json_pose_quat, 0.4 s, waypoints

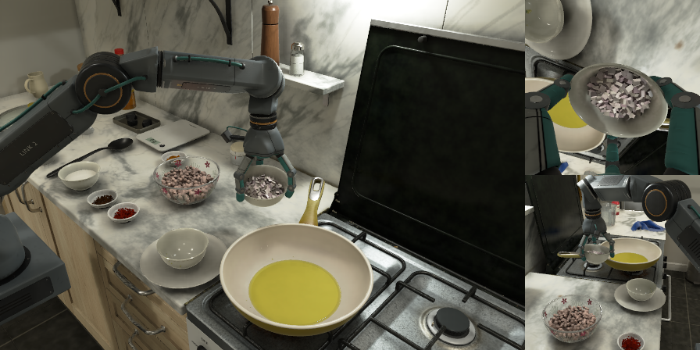R 568 -369 152, -6 -7 -100, 99 -14 -5, 108, tips 0 -66 147, 53 30 147, -52 30 147. Camera -79 -986 702, 62 60 -50, 69 -72 0
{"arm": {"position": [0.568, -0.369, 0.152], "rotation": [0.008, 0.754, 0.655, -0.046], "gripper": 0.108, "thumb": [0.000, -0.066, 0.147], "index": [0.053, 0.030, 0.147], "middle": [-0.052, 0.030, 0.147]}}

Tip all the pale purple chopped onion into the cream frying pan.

{"arm": {"position": [0.521, -0.442, 0.158], "rotation": [-0.019, 0.756, 0.645, 0.110], "gripper": 0.090, "thumb": [0.000, -0.052, 0.147], "index": [0.034, 0.020, 0.146], "middle": [-0.034, 0.020, 0.146]}}
